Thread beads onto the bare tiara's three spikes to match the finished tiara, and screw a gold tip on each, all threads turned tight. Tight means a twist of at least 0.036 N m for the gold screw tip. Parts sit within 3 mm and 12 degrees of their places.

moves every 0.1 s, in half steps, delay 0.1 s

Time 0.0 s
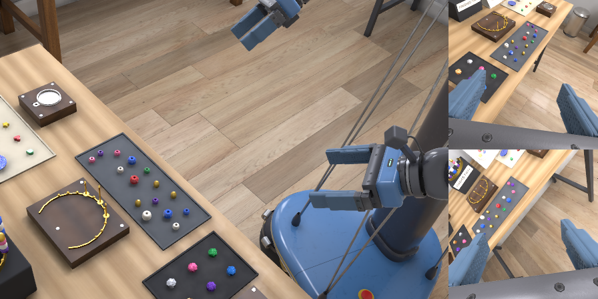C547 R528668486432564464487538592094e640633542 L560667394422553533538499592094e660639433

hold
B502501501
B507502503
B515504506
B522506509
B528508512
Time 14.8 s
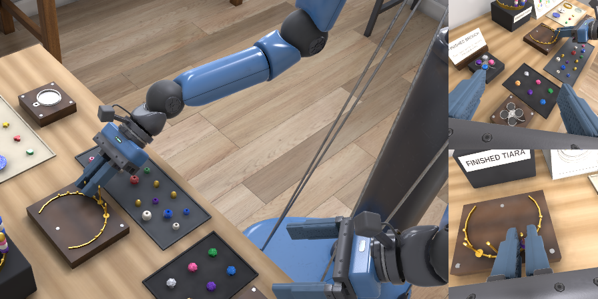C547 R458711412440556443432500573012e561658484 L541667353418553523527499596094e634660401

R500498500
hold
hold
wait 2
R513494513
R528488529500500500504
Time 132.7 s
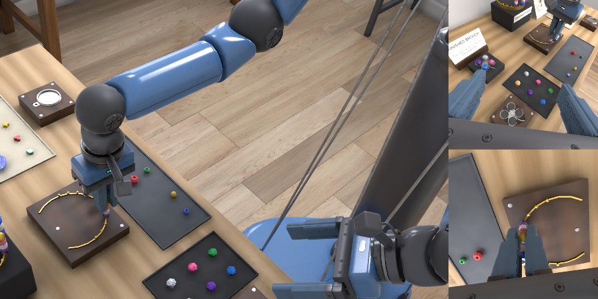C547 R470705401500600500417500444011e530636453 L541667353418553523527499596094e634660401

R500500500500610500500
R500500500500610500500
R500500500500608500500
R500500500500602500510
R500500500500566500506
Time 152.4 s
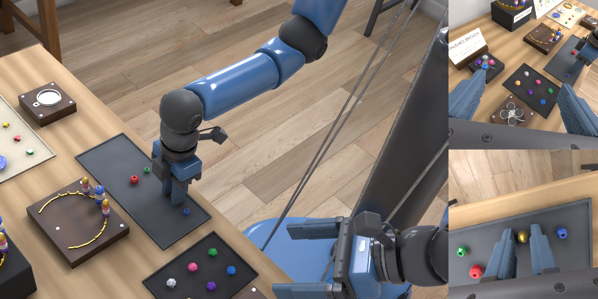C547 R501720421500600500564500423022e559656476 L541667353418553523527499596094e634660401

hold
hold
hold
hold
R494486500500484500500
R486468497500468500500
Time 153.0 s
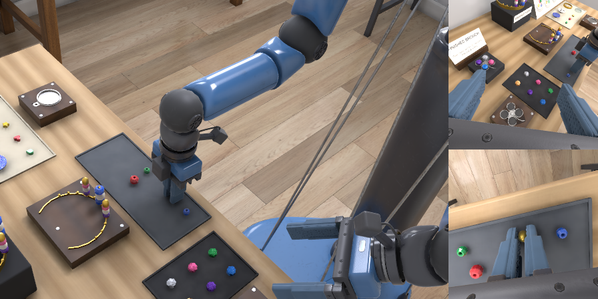C547 R501720421500600500565500424011e559656476 L541667353418553523527499596094e634660401

R472450490500464500500
R458438486500464500500
R441436480500464500500
R430444476500464500500
R420458473500464500500
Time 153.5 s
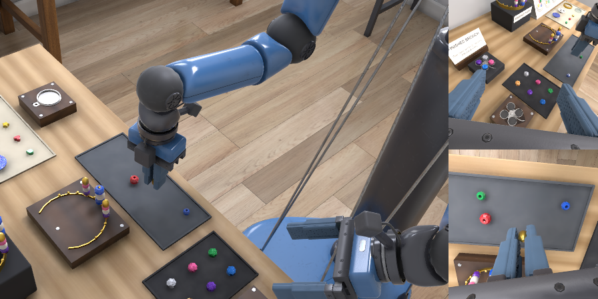C547 R489705417500600500587500451011e551653470 L541667353418553523527500596094e634660401

R419470472500464500500
R428478476500464500500
R439486479500464500500
R455498485499464502500
R469506492499466502500
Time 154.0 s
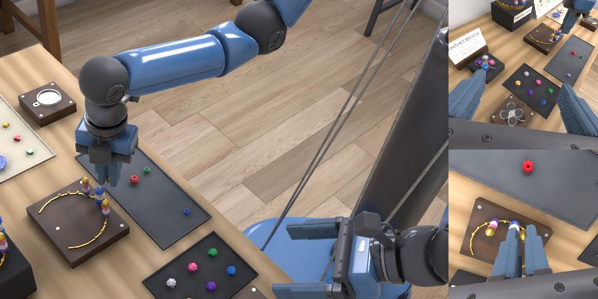C547 R470699410501600500599499484011e534642459 L541667353418553523527499596094e634660401

R482508496499478502500
R492504497500488500500
hold
hold
hold
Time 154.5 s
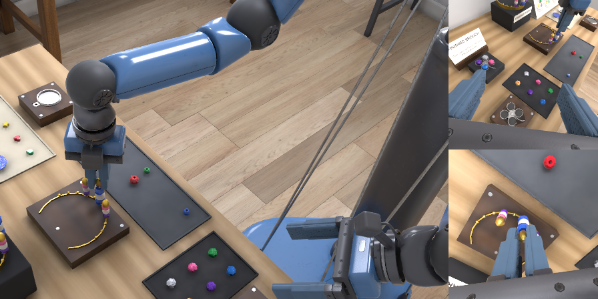C547 R466700409500600500600500500011e530638457 L541667353418553523527499596094e634660401

R500502500
R500504500
R500504500
R502506501
R502506501
R500504500
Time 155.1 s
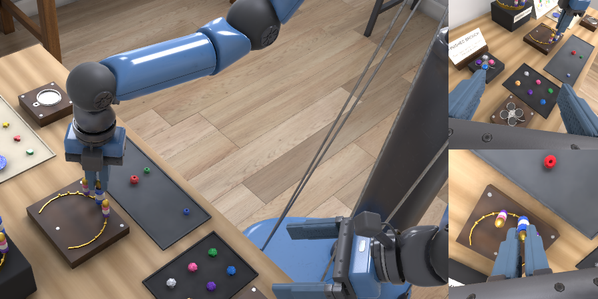C547 R466701409500600500600500500012e530638457 L541667353418553523527499596094e634660401

R500502500
hold
hold
R500502500500542500500
R500502500500586500500
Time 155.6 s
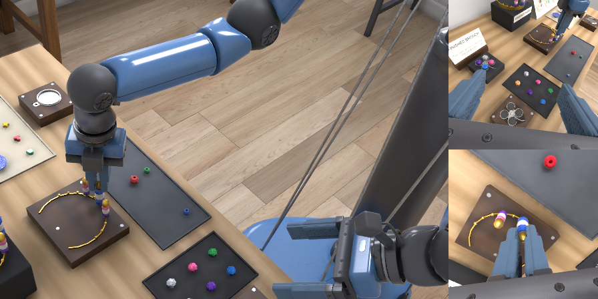C547 R466702409500600500600500495011e530638457 L541667353418553523527500596094e634660401

R500502500500600500500
R500502500500600500500
R500502500500600500500
R500502500500600500500
R502502501500602500500
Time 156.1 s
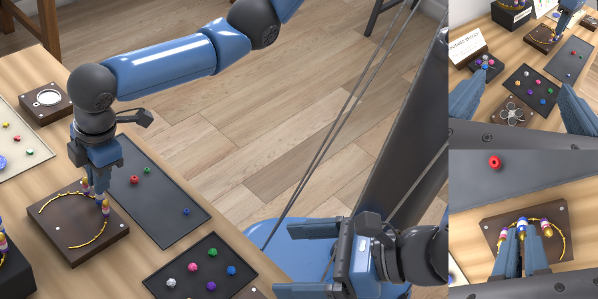C547 R466702409500600500555500417011e530638457 L541667353418553523527500596094e634660401

R502502501500602500500
R500502500500600500500
R500502500500600500500
R501502498500600500500
R501502498500600500500
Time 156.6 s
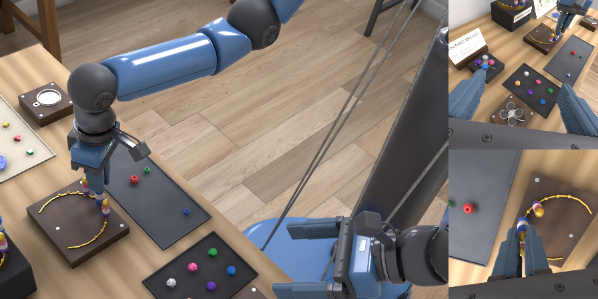C547 R466702409500600500463500407011e530638457 L541667353418553523527500596094e634660401

R500502500500600500500
R500502500500600500500
R500502500500600500500
R500502500500600500500
R500502500500600500500
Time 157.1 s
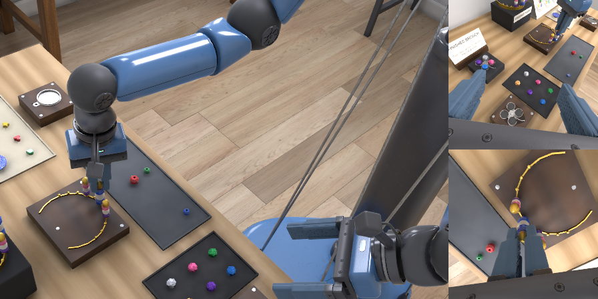C547 R466702409500600500403500476011e530638457 L541667353418553523527500596094e634660401

R500502500500602500500
R500502500500600500500
R500502500500592500510
R500502500500560500506
R500502500500526500500
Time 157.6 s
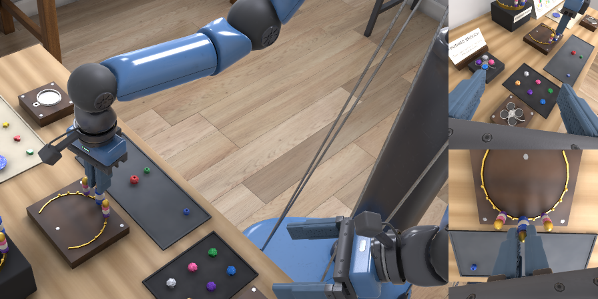C547 R467702409500600500421500561011e530638457 L541667353418553523527500596094e634660401

hold
hold
hold
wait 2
R500498500500454500500
R500498500500408500500
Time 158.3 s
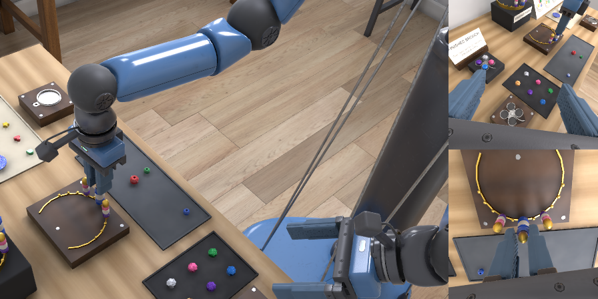C547 R467702409500600500425500566017e530638457 L541667353418553523527499596094e634660401

R500498500500392500500
R500498500500392500500
R500498500500392500500
R500500500500390500500
R500500500500390500500
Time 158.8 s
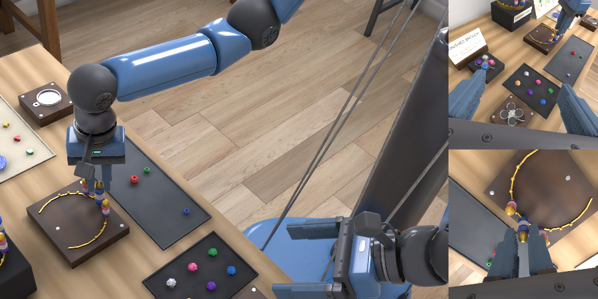C547 R466702409500600500403500475017e530638457 L541667353418553523527499596094e634660401

R500500500500392500500
R500500500500392500500
R500500500500392500500
R502498501500392500500
R502498501500390500500
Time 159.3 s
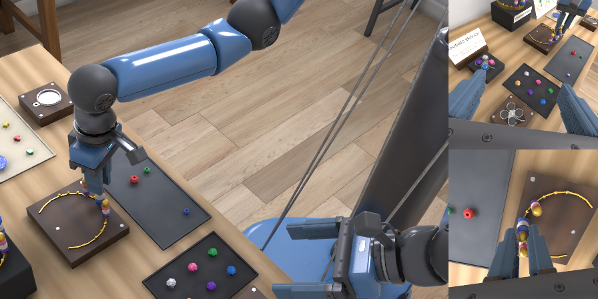C547 R466702409500600500473500404017e530638457 L541667353418553523527499596094e634660401

R500500500500390500500
R500500500501392498500
R500500500501392498500
R500500500500390500500
R500498500500390500500
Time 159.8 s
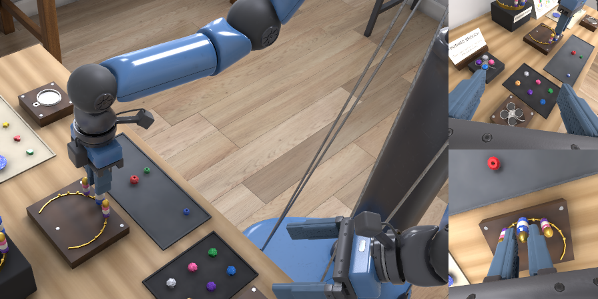C547 R467702409500600500570500428017e530638457 L541667353418553523527499596094e634660401

R500498500500392500500
R500500500500392500500
R500500500500390500500
R500498500500392500500
R500498500500392500500
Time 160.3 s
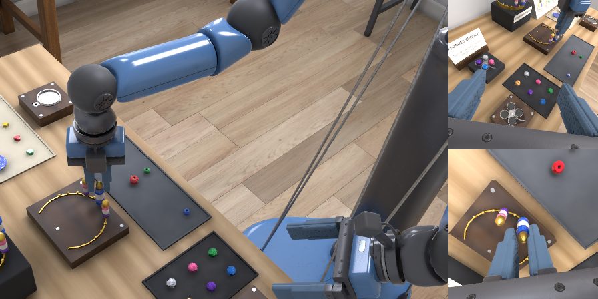C547 R466702409500600500597500525017e530638457 L541667353418553523527499596094e634660401

R502500501500392500500
R502500501500390500500
R500500500500390500500
R500500500500392500500
R500500500500392500500
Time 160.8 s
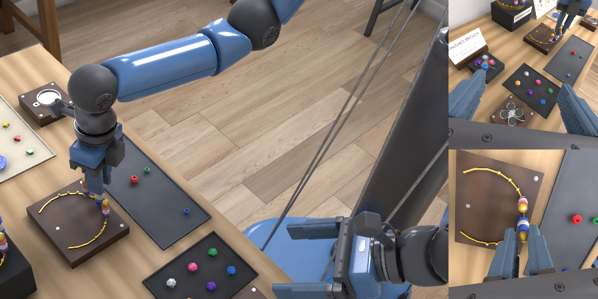C547 R467702409500600500527500596017e530638457 L541667353418553523527499596094e634660401

R499500502500398500490
R499500502500434500500
R500498500500474500500
hold
R500498500500498500500
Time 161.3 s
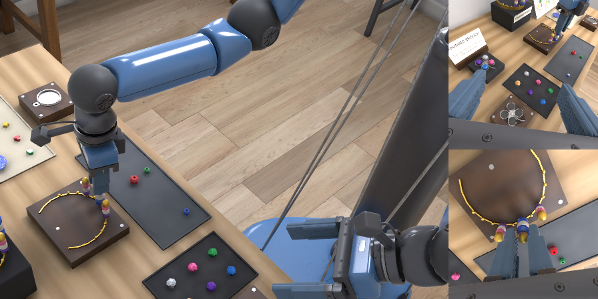C547 R466702409500600500457500590015e530638457 L541667353418553523527499596094e634660401

hold
hold
hold
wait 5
R502498501500546500500
R502498501500594500500
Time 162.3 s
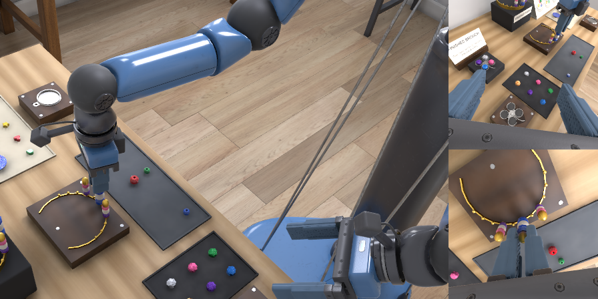C547 R466702409500600500461500592011e530638457 L541667353418553523527499596094e634660401

R500498500500608500500
R500498500500608500500
R500498500500608500500
R500498500500610500500
R500498500499610502500
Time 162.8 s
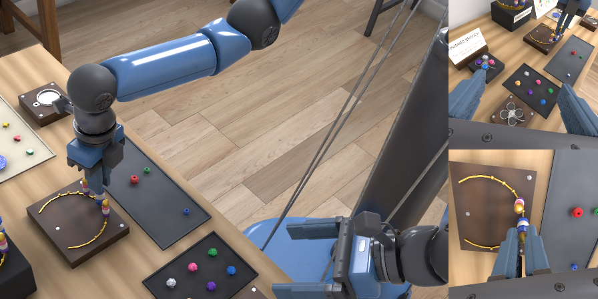C547 R466702409500600500559499581011e530638457 L541667353418553523527499596094e634660401

R500498500499608502500
R502500501500608500500
R502500501500610500500
R500498500500610500500
R500498500500608500500
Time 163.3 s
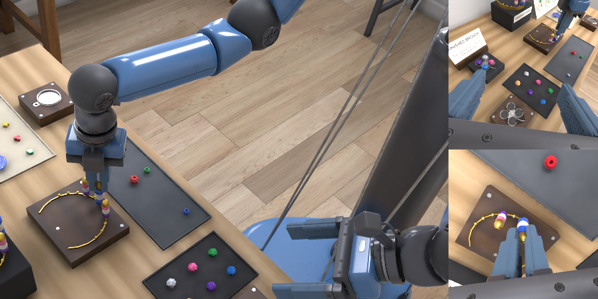C547 R466702409500600500599500489011e530638457 L541667353418553523527499596094e634660401

R500498500500608500500
R500500500500608500500
R500500500500610500500
R500498500500610500500
R500498500499608502500
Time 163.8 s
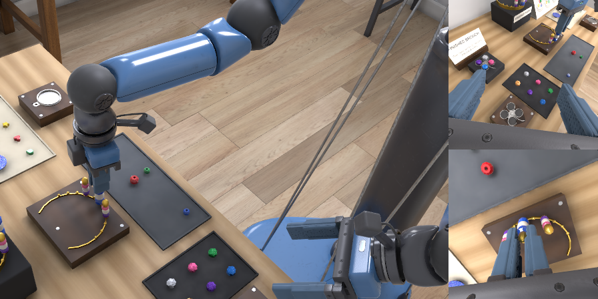C547 R466702409500600500541500409011e530638457 L541667353418553523527499596094e634660401

R500498500499608502500
R502500501500610500500
R500500500500610500500
R500498500500610500500
R500498500500608500500
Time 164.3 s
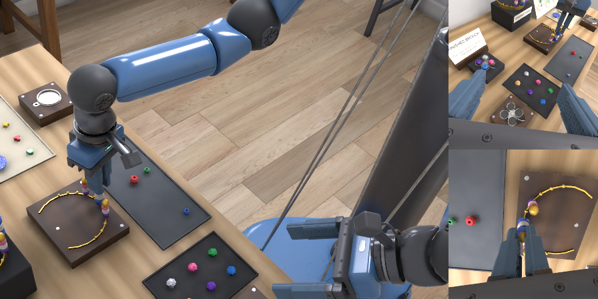C547 R466702409500600500442500419011e530638457 L541667353418553523527499596094e634660401

R500498500499608502500
R500498500499610502500
R502500501500610500500
R502500501500608500500
R500498500500608500500
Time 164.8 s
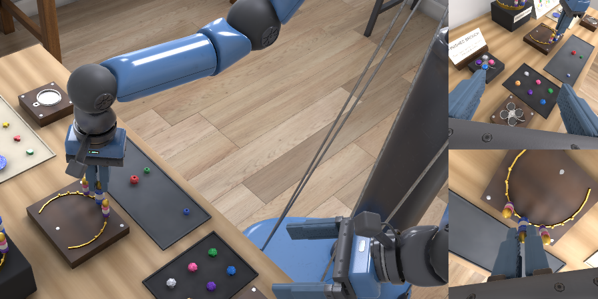C547 R466702409500600500400500510011e530638457 L541667353418553523527499596094e634660401

R500498500500602500510
R500498500500566500506
R500500500500528500500
hold
hold
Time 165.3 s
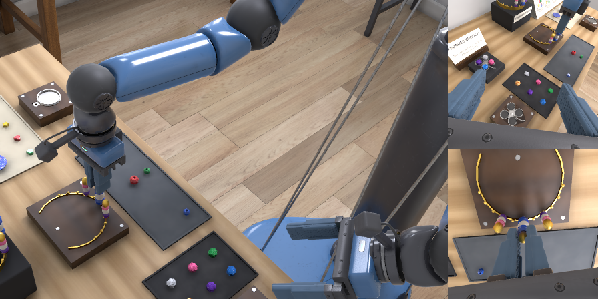C547 R466702409500600500425500566011e530638457 L541667353418553523527499596094e634660401

hold
hold
hold
hold
R502498501500454500500
R502498501500408500500
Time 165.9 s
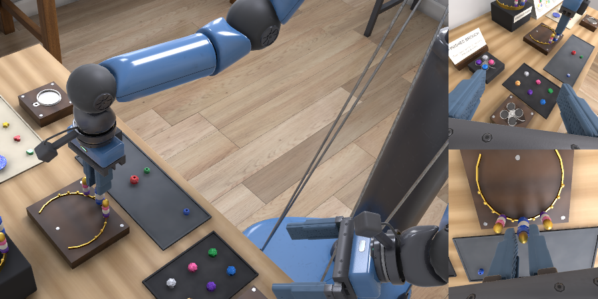C547 R466702409500600500422500562017e530638457 L541667353418553523527499596094e634660401

R500498500500392500500
R500500500500392500500
R500500500500392500500
R500500500500390500500
R500498500500390500500
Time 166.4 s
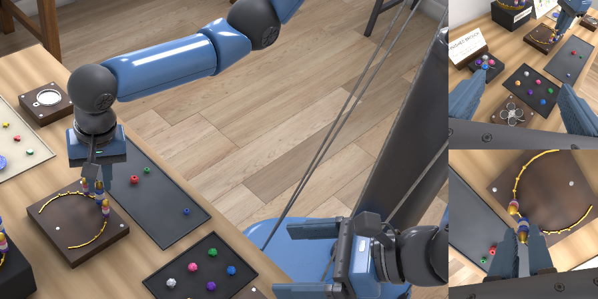C547 R466702409500600500406500465017e530638457 L541667353418553523527499596094e634660401

R500498500500392500500
R502500501500392500500
R502500501500390500500
R500500500501390498500
R500500500501392498500
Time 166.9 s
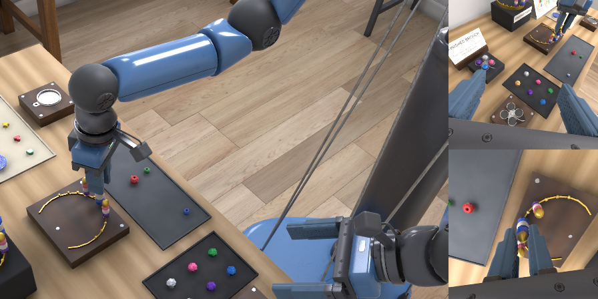C547 R467702409500600500484500401017e530638457 L541667353418553523527499596094e634660401

R500500500500392500500
R500498500500392500500
R500498500500390500500
R500500500500390500500
R500500500500392500500
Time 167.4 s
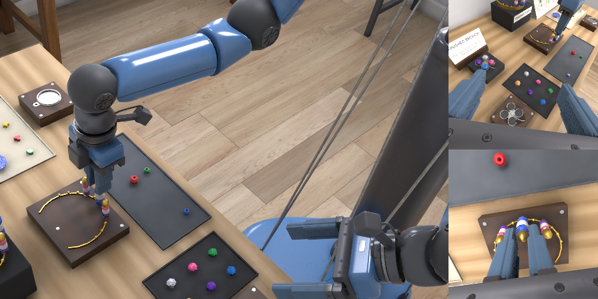C547 R466702409500600500577500436017e530638457 L541667353418553523527499596094e634660401

R500500500500392500500
R500498500500390500500
R501498503500390500500
R501500503500390500500
R500500500500390500500
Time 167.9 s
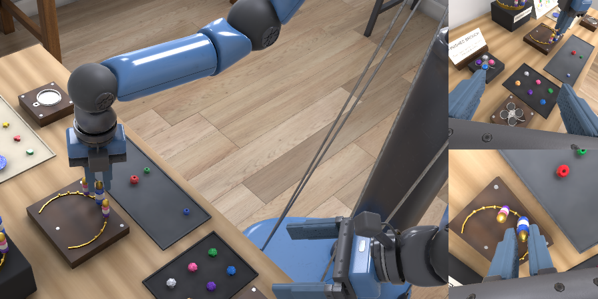C547 R466702409500600500594500535017e530638457 L541667353418553523527499596094e634660401

R500500500500392500500
R500500500500392500500
R500500500500392500500
R500498500500390500500
R502498501500390500500
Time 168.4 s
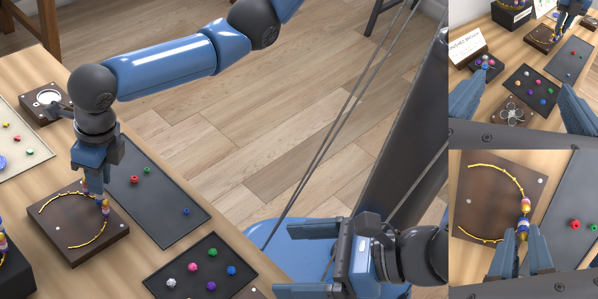C547 R466702409500600500518500598017e530638457 L541667353418553523527499596094e634660401

R500500500500398500490
R500500500500434500500
R500498500500474500500
R500498500500494500500
hold
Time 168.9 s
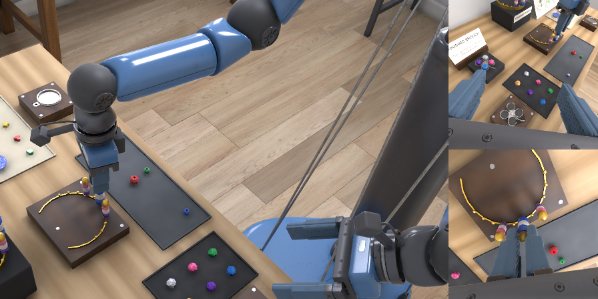C547 R466702409500600500457500590011e530638457 L541667353418553523527499596094e634660401

R500500500
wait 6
R500502500
hold
hold
R500502500500546500500
R500502500500592500500
R500502500500608500500
R500502500500610500500
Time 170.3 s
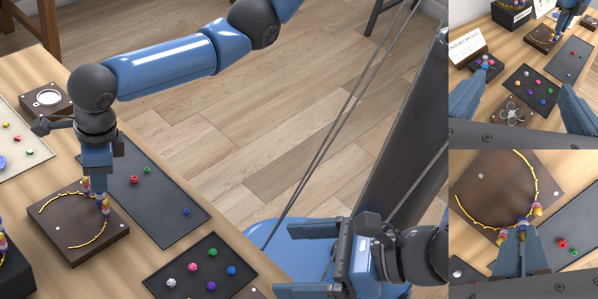C547 R466702409500600500490500599011e530638457 L541667353418553523527500596094e634660401

R500502500500610500500
R501502498500610500500
R501502498500610500500
R500502500500610500500
R500502500500610500500
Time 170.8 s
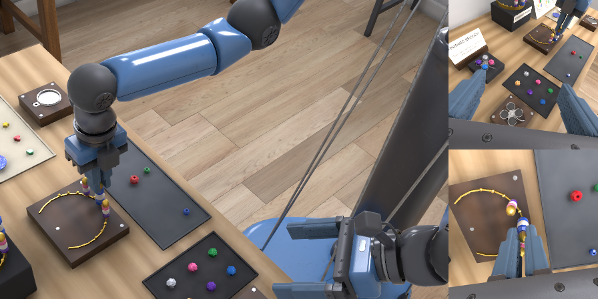C547 R466702409500600500581500559011e530638457 L541667353418553523527500596094e634660401

R500502500500610500500
R500502500500610500500
R500502500500610500492
R500502500500610500500
R500502500500610500500
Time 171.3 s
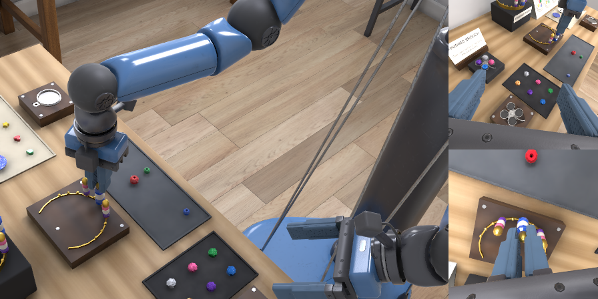C547 R467702409500600500592500460011e530638457 L541667353418553523527500596094e634660401

R498502499500608500500
R498502499500608500500
R500502500500608500500
R500502500500608500500
R500502500500610500500
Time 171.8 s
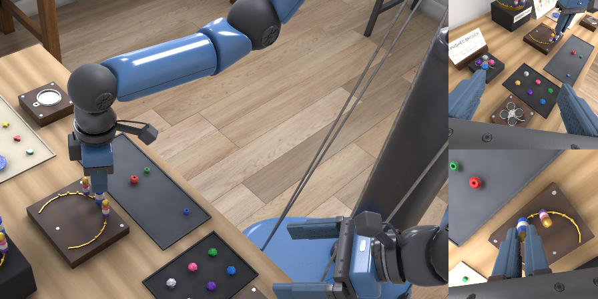C547 R467702409500600500511500401011e530638457 L541667353418553523527500596094e634660401

R500502500500610500500
R500502500500610500500
R500502500500608500500
R500502500500608500500
R500502500500608500500
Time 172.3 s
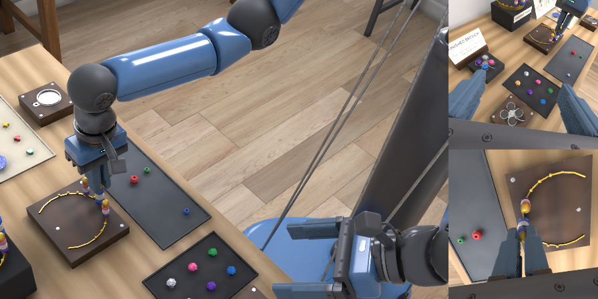C547 R466702409500600500420500441011e530638457 L541667353418553523527499596094e634660401

R500502500500610500500
R500502500500610500500
R500502500500608500500
R500502500500602500510
R500502500500566500507
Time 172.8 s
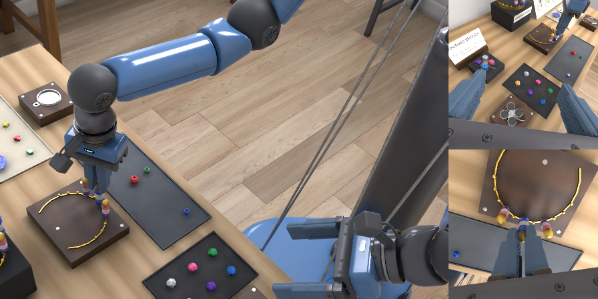C547 R466702409500600500408500540011e530638457 L541667353418553523527500596094e634660401

R500502500500526500500
R502502501500506500500
hold
R500500500500500500500
hold
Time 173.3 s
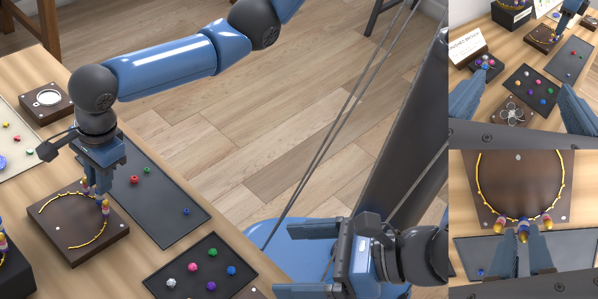C547 R467702409500600500425500566018e530638457 L541667353418553523527499596094e634660401

hold
hold
R500498500500454500500
R500498500500408500500
R500498500500392500500
R500500500500390500500
